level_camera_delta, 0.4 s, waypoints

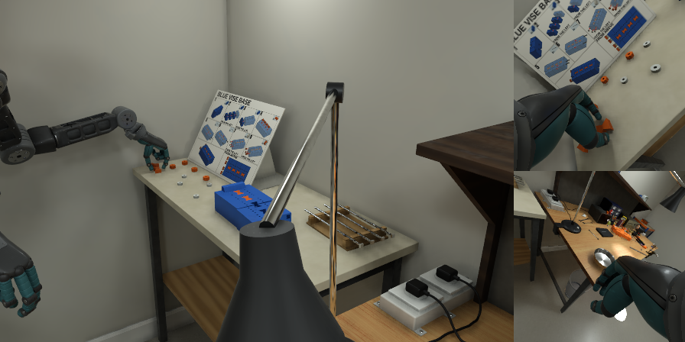R -391 468 646, 2 100 3, 90 -1 -44, 18, tips 15 30 124, 23 63 126, 6 63 126, -10 41 66. L -365 572 1614, -5 99 10, -91 0 -41, 17, tips 15 -25 124, 15 -69 125, 7 -44 74, -10 -40 66. Base. Camera 595, 0 34 94, 100 0 0

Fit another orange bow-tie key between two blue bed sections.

R500500500500500500499t500500500i500500500m500500500r500500499 L499504500500500500498t500498500i500502500m500500500r500500500 B500500500
